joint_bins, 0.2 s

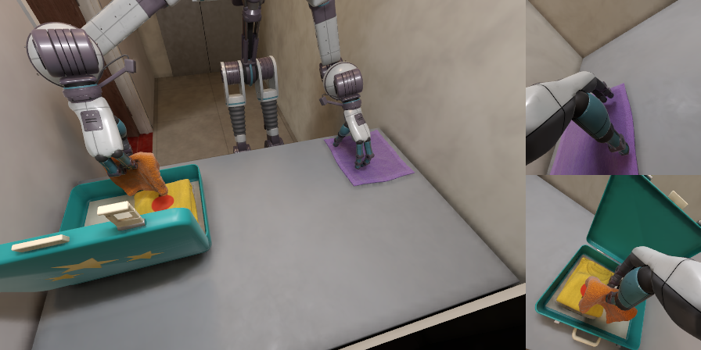R joints 19 61 9 118 58 -91 24, 545 -494 244, -23 2 -97, 97 -7 -23, 4, tips 22 41 154, 31 65 155, 6 65 154. L joints 11 24 -14 129 1 -86 36, 521 214 50, 0 -1 -100, -98 -20 0, 110, tips 21 7 154, 30 -124 155, 5 -123 155. Torso joints 524. Base. Camera 1044 -305 690, -61 21 -76, 31 95 2

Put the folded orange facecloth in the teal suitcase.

113 130 147 121 134 131 116 0 128 128 128 128 128 128 128 128 128 128 128 128 128 128 128 128 236 128 128 128 128 128 128 128 128 128 128 128 128 128
